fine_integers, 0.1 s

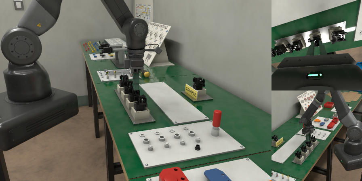R 348 -267 92, 0 0 -100, -78 -62 0, 17. Base. Camera -393 -738 406, 79 50 -35, 54 -84 0
34822,-26676,9227,-28286,13596,15,1656,0,0,0

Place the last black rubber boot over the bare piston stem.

34818,-26668,9296,-28305,13604,-33,2255,-15,-7,0
